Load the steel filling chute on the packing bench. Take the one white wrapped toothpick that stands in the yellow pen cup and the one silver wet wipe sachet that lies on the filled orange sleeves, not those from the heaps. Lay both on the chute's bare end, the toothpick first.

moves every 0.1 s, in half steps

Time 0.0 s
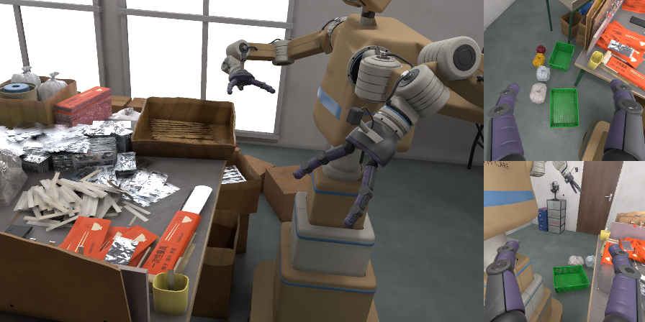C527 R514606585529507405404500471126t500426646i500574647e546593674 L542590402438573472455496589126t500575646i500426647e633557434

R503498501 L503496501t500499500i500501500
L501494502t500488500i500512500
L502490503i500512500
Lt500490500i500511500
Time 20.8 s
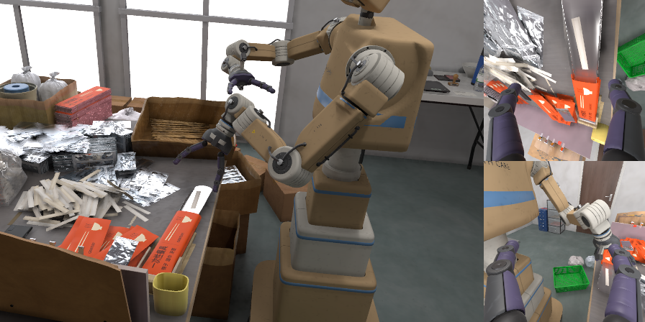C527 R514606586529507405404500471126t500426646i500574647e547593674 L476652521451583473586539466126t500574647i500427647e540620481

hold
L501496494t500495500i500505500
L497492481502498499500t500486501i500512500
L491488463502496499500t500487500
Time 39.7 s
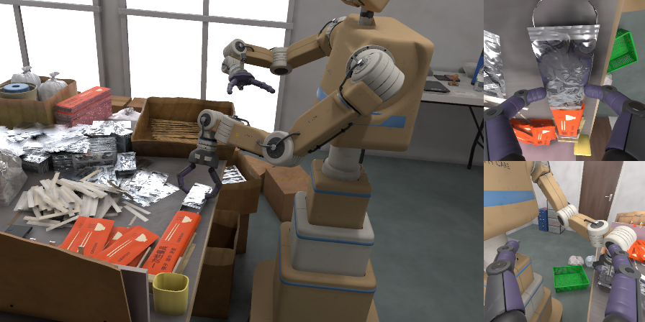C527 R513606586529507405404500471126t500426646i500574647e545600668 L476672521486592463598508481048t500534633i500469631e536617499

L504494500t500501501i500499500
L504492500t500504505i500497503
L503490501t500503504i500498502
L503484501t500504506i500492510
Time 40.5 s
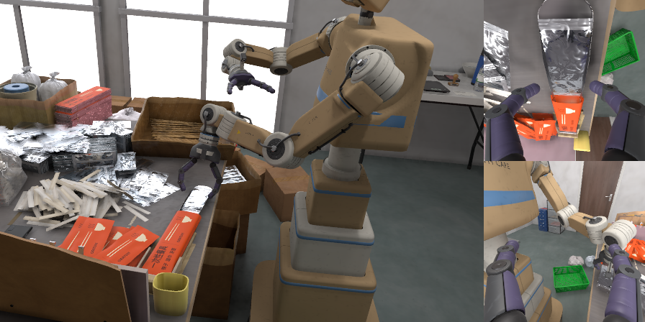C527 R513606586529507405404500471126t500426646i500574647e545600668 L477667522482591463598511481074t500546645i500455645e537617497

L504468488504500521500
L505462482504502526500t500501500
L507458474505500527500t500501500
L507454462506500529500
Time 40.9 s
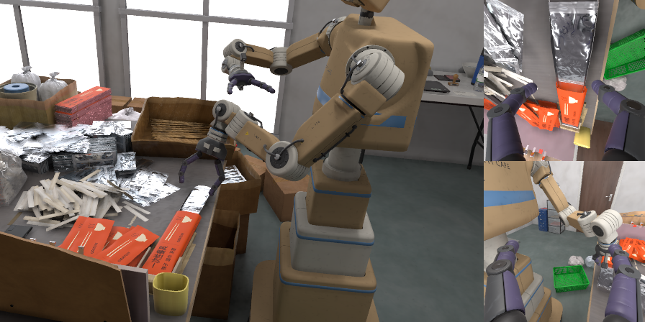C527 R513606586529507405404500471126t500426646i500574647e545600668 L477660519466588467594529482079t500548646i500452646e539620486

L506454456506500532500
L508458452506500529500
L509460450505500527500
L507468455504500521500
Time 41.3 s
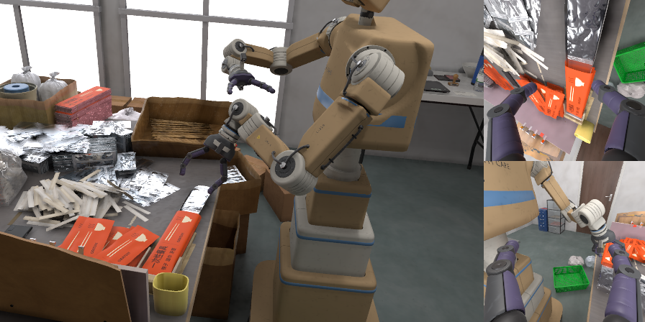C527 R514606586529507405404500471126t500426646i500574647e545600668 L478651509447580471585550483079t500548646i500452646e540618468

L504476462502500515500
L502486477501500509500
hold
L502496499
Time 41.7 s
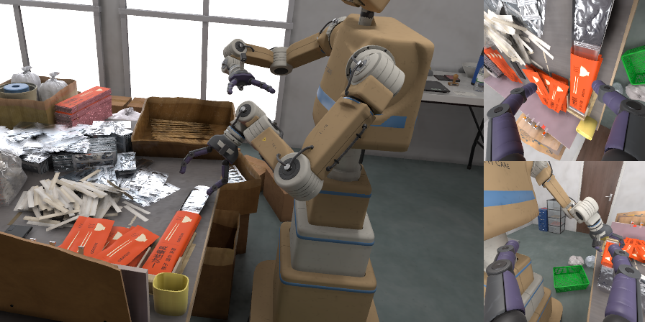C527 R513606586529507405404500471126t500426646i500574647e545600668 L478648504441576472581557483079t500548646i500452646e541615461

hold
hold
hold
hold
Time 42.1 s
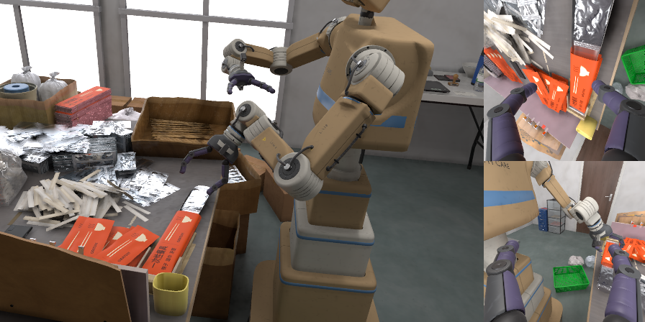C527 R513606586529507405404500471126t500426646i500574647e545600668 L478648504441576472581556483079t500548646i500452646e541615461

hold
hold
hold
hold
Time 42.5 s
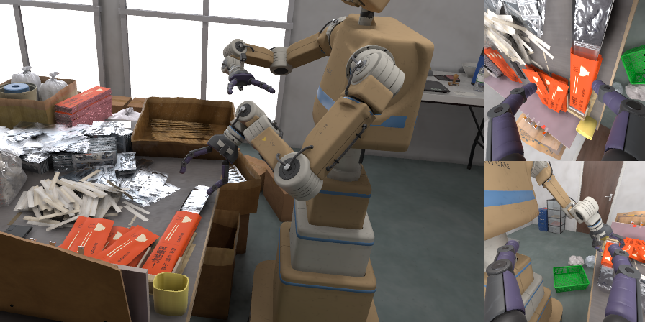C527 R513606586529507405404500471126t500426646i500574647e545600668 L478648504441576472581556483079t500548646i500452646e541615461

done
